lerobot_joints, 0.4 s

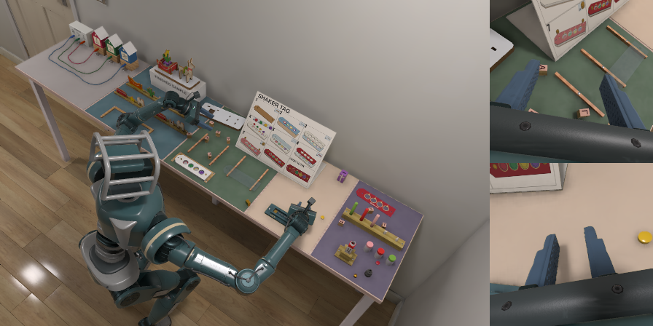R joints 70 64 -61 79 -80 46 -24, 639 -373 55, 72 41 -55, 49 -87 -1, 30. L joints 68 48 -33 109 -102 78 8, 537 173 186, 61 -54 -58, -66 -75 0, 70. Torso joints 247. Base. Camera -270 -874 1518, 45 44 -77, 76 -64 8
{"right_j1.pos": 70.1, "right_j2.pos": 64.4, "right_j3.pos": -61.2, "right_j4.pos": 79.3, "right_j5.pos": -79.7, "right_j6.pos": 45.7, "right_j7.pos": -24.4, "right_grip.pos": 27, "left_j1.pos": 68.3, "left_j2.pos": 47.6, "left_j3.pos": -33.5, "left_j4.pos": 108.6, "left_j5.pos": -102.1, "left_j6.pos": 78.0, "left_j7.pos": 8.3, "left_grip.pos": 63, "t1.pos": 246.6, "forward.pos": 0.0, "left.pos": 0.0, "turn_left.pos": 0.0}

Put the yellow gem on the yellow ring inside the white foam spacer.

{"right_j1.pos": 71.8, "right_j2.pos": 59.5, "right_j3.pos": -60.6, "right_j4.pos": 63.8, "right_j5.pos": -82.2, "right_j6.pos": 44.8, "right_j7.pos": -26.3, "right_grip.pos": 27, "left_j1.pos": 68.3, "left_j2.pos": 47.6, "left_j3.pos": -33.5, "left_j4.pos": 108.5, "left_j5.pos": -102.0, "left_j6.pos": 78.0, "left_j7.pos": 8.2, "left_grip.pos": 63, "t1.pos": 246.6, "forward.pos": -0.1, "left.pos": -0.1, "turn_left.pos": 0.0}
